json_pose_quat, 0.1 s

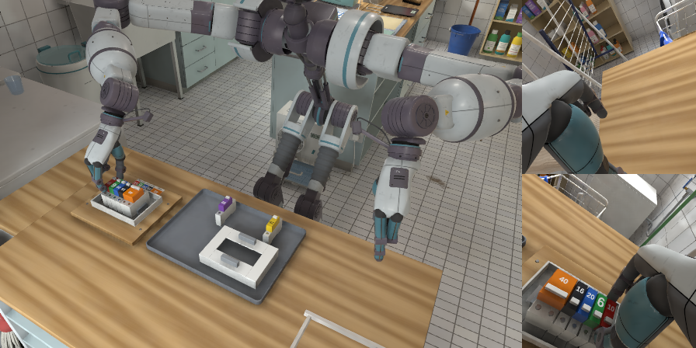R 763 -249 89, 1 -1 -100, 100 6 1, 26, tips 21 25 153, 22 88 155, 9 55 79. L 654 502 217, -1 0 -100, -93 -37 1, 61, tips 21 -3 153, 21 -113 155, 9 -54 93. Camera 1287 603 848, -66 -42 -63, -54 84 1
{"right": {"position": [0.763, -0.249, 0.089], "rotation": [0.005, 0.685, 0.728, 0.001], "gripper": 0.026, "thumb": [0.021, 0.025, 0.153], "index": [0.022, 0.088, 0.155], "middle": [0.009, 0.055, 0.079]}, "left": {"position": [0.654, 0.502, 0.217], "rotation": [0.002, 0.829, -0.560, -0.004], "gripper": 0.061, "thumb": [0.021, -0.003, 0.153], "index": [0.021, -0.113, 0.155], "middle": [0.009, -0.054, 0.093]}}

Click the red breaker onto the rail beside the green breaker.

{"right": {"position": [0.763, -0.248, 0.110], "rotation": [0.005, 0.685, 0.728, 0.000], "gripper": 0.027, "thumb": [0.021, 0.024, 0.153], "index": [0.022, 0.089, 0.155]}, "left": {"gripper": 0.060, "thumb": [0.021, -0.002, 0.153]}}
